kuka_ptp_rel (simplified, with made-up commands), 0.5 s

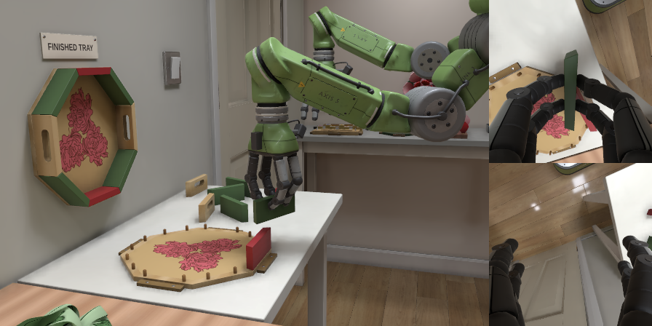R joints 4 -21 84 55 110 160 36, 474 -223 202, 0 0 -100, 34 94 0, 126, tips 18 -74 147, 18 74 147, -18 74 147, -18 -74 147. L joints 22 -2 31 85 114 155 66, 453 344 96, -1 -1 -100, -89 45 0, 7, tips 19 11 146, 18 -12 146, -18 -12 145, -18 11 145. Torso joints 763. Base. Camera 187 1211 351, 34 -92 -20, -94 -35 -2

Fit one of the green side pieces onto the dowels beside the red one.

L: PTP_REL {A1 12.53, A2 16.21, A3 -6.80, A4 -14.49, A5 9.78, A6 -11.81, A7 -14.52}
L: GRIP(0.0)
